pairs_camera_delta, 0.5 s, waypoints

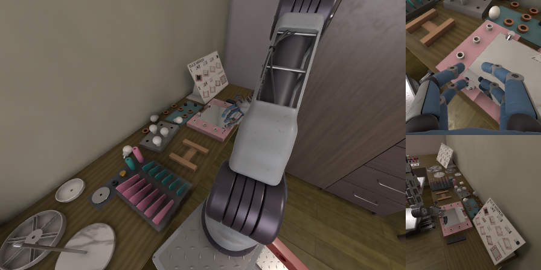R 139 -89 779, -71 55 44, -12 -72 69, 29, tips 18 -23 146, 18 23 147, -18 22 146, -18 -22 147. Base. Camera 571, 0 -70 -72

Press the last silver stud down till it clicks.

position x=-1 y=-5 z=+15 rotation rx=+0.0 ry=+0.0 rz=+0.1 grip=-1 thumb thumb_x=+0 thumb_y=+0 thumb_z=+0 index index_x=+0 index_y=+0 index_z=+0 middle middle_x=+0 middle_y=-1 middle_z=+0 ring ring_x=+0 ring_y=+1 ring_z=-1 | base forward=-1 left=+0 turn_left=+0.1
